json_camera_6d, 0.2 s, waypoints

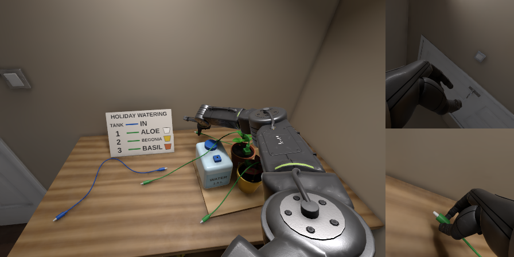R 37 20 898, -14 77 63, 24 -59 77, 3, tips 15 28 104, 13 50 106, 5 38 53, -8 36 47, -18 35 42. L -492 237 300, -58 5 81, 23 97 11, 14, tips 13 -21 105, 13 -58 105, 6 -37 62, -8 -33 55, -18 -34 49. Base. Head -46 37. Camera 622, 0 -79 -61
{"right": {"position": [0.037, 0.020, 0.898], "rotation": [-0.960, -0.258, 0.106, 0.244, -0.589, 0.770], "gripper": 0.003, "thumb": [0.015, 0.028, 0.104], "index": [0.013, 0.050, 0.106], "middle": [0.005, 0.038, 0.053], "ring": [-0.008, 0.036, 0.047], "little": [-0.018, 0.035, 0.042]}, "left": {"position": [-0.492, 0.237, 0.300], "rotation": [0.780, -0.252, 0.573, 0.231, 0.967, 0.110], "gripper": 0.014, "thumb": [0.013, -0.021, 0.105], "index": [0.013, -0.058, 0.105], "middle": [0.006, -0.037, 0.062], "ring": [-0.008, -0.033, 0.055], "little": [-0.018, -0.034, 0.049]}, "base": [0.000, 0.000, 0.000], "head": [-0.802, 0.652]}

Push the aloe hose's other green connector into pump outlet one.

{"right": {"position": [0.043, -0.001, 0.879], "rotation": [-0.979, -0.174, 0.107, 0.194, -0.632, 0.751], "gripper": 0.000, "thumb": [0.015, 0.041, 0.100], "index": [0.015, 0.038, 0.101], "middle": [0.005, 0.038, 0.053], "ring": [-0.008, 0.036, 0.047], "little": [-0.018, 0.035, 0.043]}, "left": {"position": [-0.492, 0.237, 0.300], "rotation": [0.780, -0.252, 0.572, 0.232, 0.967, 0.110], "gripper": 0.014, "thumb": [0.013, -0.021, 0.105], "index": [0.013, -0.059, 0.106], "middle": [0.006, -0.037, 0.061], "ring": [-0.008, -0.033, 0.055], "little": [-0.018, -0.034, 0.049]}, "base": [0.000, 0.000, 0.000], "head": [-0.801, 0.652]}
